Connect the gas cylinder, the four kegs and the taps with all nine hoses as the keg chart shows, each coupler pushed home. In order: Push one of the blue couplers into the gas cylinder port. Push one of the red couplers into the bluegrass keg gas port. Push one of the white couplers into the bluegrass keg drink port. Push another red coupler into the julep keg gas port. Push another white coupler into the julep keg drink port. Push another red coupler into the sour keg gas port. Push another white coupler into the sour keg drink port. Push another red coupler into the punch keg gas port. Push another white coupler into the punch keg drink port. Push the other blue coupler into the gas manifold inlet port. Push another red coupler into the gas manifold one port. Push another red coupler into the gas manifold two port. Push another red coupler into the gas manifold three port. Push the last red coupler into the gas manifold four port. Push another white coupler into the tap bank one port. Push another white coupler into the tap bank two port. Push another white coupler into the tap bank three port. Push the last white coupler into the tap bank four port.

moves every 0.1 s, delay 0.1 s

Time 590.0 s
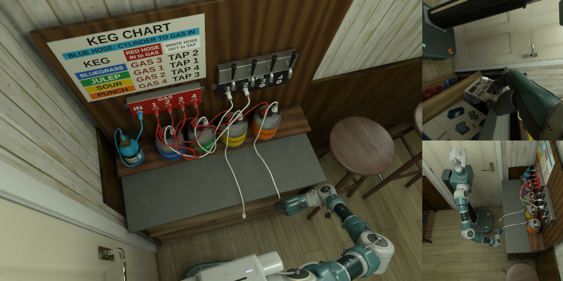C565 R578820322447575540428486432009t515534624i523558626m506556625r490541557l478541552e626732262

R498449499510494499500
R497450499513492498500r499501499
R497452500515490498500
R497455500516489497500
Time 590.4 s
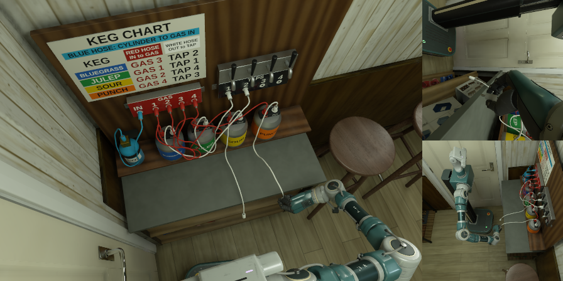C565 R577801322445570546434498425008t515534624i524558626m505555625r490542556l478542551e632717257

R497459500516489497500
R496462500516490497500
R496463501516490497500
R496465502516489497500
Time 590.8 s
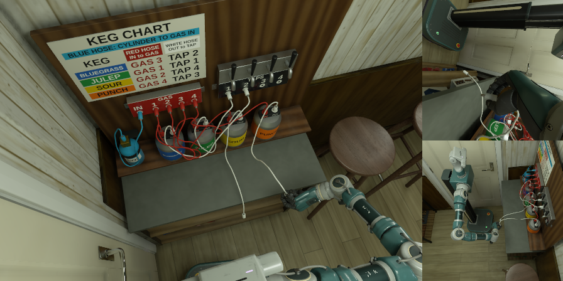C565 R576785323441562553446519418008t515534624i524558626m505555625r490542556l478542551e635705252

R497466503516489497500
R496467504516489497500
R496468506517490497500
R496470508516490497500t502515495m500495497r500501500
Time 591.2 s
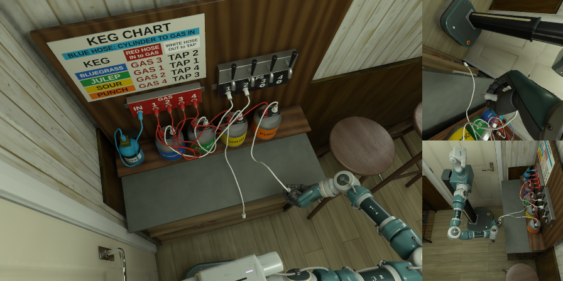C565 R574769325435551556463543418008t515534624i524558626m505555625r490542556l478542551e636698249

R496470510516489497500t502512496i499491497m501497498
R495471512516489497500
R494472515516489498500
R494474518516489497500
